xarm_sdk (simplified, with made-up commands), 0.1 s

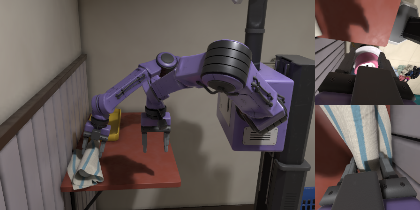R 640 7 817, 26 2 -97, 96 9 26, 56. L 383 141 912, 1 -9 -100, -100 -8 0, 60. Base. Camera 351 1021 1356, 3 -95 -31, -100 -3 1
right.set_servo_cartesian([640.0, 6.6, 817.0, 164.8, 0.2, 95.1])
right.set_gripper_position(504)
left.set_servo_cartesian([383.4, 140.7, 912.0, 179.9, -4.9, -85.1])
left.set_gripper_position(545)
base.move(0.0, 0.0, 0.0)

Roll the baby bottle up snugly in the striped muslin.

right.set_servo_cartesian([639.7, -2.9, 844.0, 165.0, 0.1, 95.1])
right.set_gripper_position(451)
left.set_servo_cartesian([383.0, 140.8, 912.2, 179.9, -4.9, -85.1])
